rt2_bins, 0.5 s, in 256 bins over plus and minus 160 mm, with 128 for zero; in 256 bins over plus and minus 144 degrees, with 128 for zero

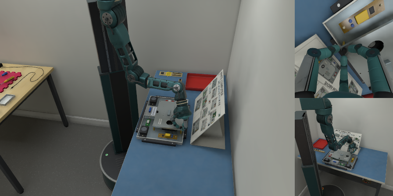R 386 262 71, -1 -1 -100, -100 1 1, 23, tips 0 -20 153, 17 10 152, -17 10 152. Base. Camera 1258 -176 1043, -76 21 -62, 30 95 -5

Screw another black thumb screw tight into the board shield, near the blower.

0 128 128 128 128 128 148 228 128 134 128 124 125 128 128 128 128 128 128 128
